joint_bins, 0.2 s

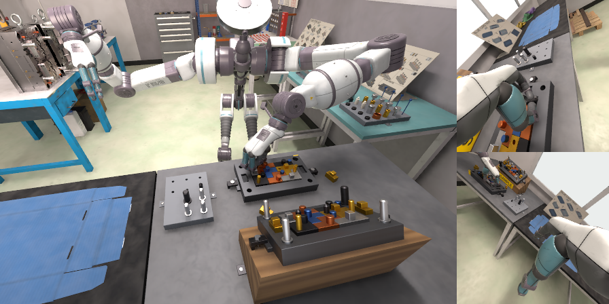R joints 35 72 53 110 97 -107 -10, 480 -596 250, 1 0 -100, 90 44 0, 119, tips 21 -14 152, 30 130 154, 6 130 155. L joints 148 42 -113 113 82 -42 29, 726 26 41, 3 0 -100, -67 74 -2, 0, tips 24 -43 133, 28 -71 135, 8 -54 86. Torso joints 279. Base. Camera 1270 -65 573, -77 -1 -64, 0 100 -1

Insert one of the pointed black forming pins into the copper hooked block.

128 128 128 128 128 128 128 255 128 128 128 128 128 128 128 128 128 128 128 128 128 128 128 128 1 128 128 128 128 128 128 128 128 127 128 128 128 128
